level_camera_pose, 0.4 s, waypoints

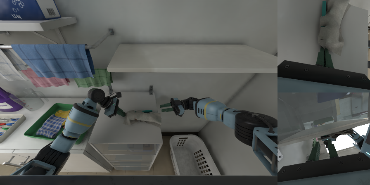R 159 498 382, -99 7 -13, 13 -1 -99, 25. L -98 501 336, 57 82 0, 0 0 -100, 2. Base. Head 0 43. Camera 1397, 0 68 73, 100 0 0
R540624345401507487513499401025 L476625334557582500500500400002 B500500500 E500500

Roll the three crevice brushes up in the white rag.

R531625345401507487513500401025 L476626334557582500499501400000 E499500
